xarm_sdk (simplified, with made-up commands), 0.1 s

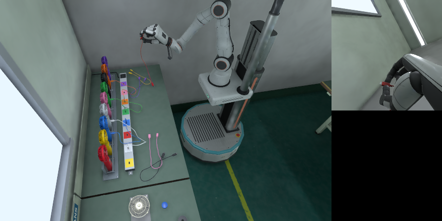R 598 -260 403, 93 -36 -8, 19 27 95, 0, tips 25 53 153, 27 80 156, 9 64 89, -14 61 79, -31 59 72. Base. Camera 730 1027 1137, -15 -62 -77, -97 24 -1
arm.set_servo_cartesian([597.7, -260.2, 403.2, 94.9, 18.4, 70.1])
arm.set_gripper_position(0)
arm.move_thumb(25.3, 52.8, 153.5)
arm.move_index(26.8, 80.3, 156.1)
arm.move_middle(9.3, 64.2, 88.9)
arm.move_ring(-14.2, 60.6, 79.3)
arm.move_little(-31.1, 59.3, 72.4)
base.move(0.0, 0.0, 0.0)

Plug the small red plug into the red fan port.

arm.set_servo_cartesian([596.1, -264.0, 435.0, 89.6, 11.9, 63.3])
arm.move_thumb(26.4, 65.3, 147.4)
arm.move_index(28.7, 67.4, 149.3)
arm.move_middle(9.3, 63.6, 89.2)
arm.move_ring(-14.6, 60.3, 79.1)
arm.move_little(-30.3, 58.9, 73.0)
base.move(0.0, 0.1, 0.0)
